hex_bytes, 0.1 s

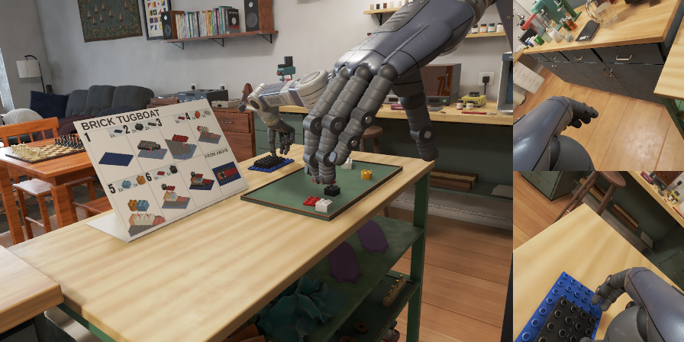R 61 351 1385, -1 100 -1, 59 2 81, 42, tips 16 18 125, 23 75 125, 6 75 126, -10 41 66, -22 39 59. L 104 101 363, 0 100 0, 97 0 26, 96, tips 15 12 123, 21 -106 124, 4 -106 125, -13 -107 122, -28 -104 102. Base. Camera 396, -2 29 96, 100 6 0

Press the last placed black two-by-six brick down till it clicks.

7F98007EF8008008008F1800800800800800800800800800800800800800800800800800800800800800000800800800800800800800800800800800800800800800800800800
